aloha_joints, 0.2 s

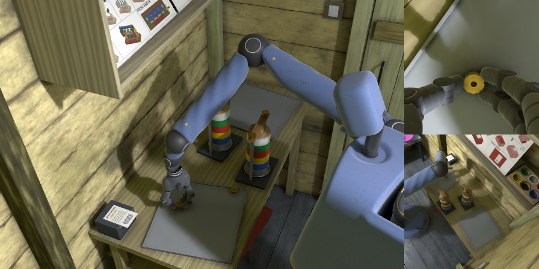R joints 112 -4 -125 96 -51 18 -58, 691 196 39, 0 1 -100, -38 -92 -1, 20, tips 0 -21 176, 15 21 177, -15 21 178. Torso joints 637. Base. Camera -272 932 1432, 56 -52 -65, -71 -70 -5
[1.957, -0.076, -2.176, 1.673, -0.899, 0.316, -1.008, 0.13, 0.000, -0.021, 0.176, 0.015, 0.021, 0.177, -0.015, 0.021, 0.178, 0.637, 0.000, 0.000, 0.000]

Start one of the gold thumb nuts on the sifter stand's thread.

[2.001, -0.056, -2.161, 1.694, -0.907, 0.351, -1.030, 0.03, 0.000, -0.015, 0.174, 0.015, 0.016, 0.176, -0.015, 0.015, 0.176, 0.638, 0.000, 0.000, 0.000]
